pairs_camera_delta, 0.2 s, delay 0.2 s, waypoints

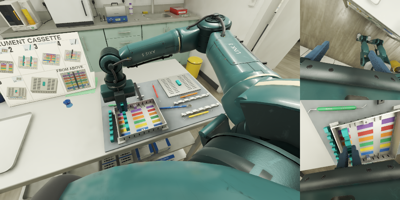R -111 37 490, 1 73 69, 95 -23 23, 11. L -480 169 25, 0 70 72, 81 -42 40, 110. Base. Head -35 46. Camera 465, 0 -70 -72

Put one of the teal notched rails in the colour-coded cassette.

R: position x=+17 y=+3 z=+12 rotation rx=-0.7 ry=+0.4 rz=-0.2 grip=-11 | L: position x=+0 y=+0 z=+0 | base forward=+0 left=+0 turn_left=+0.0 | head pan=+0.1 tilt=+0.0
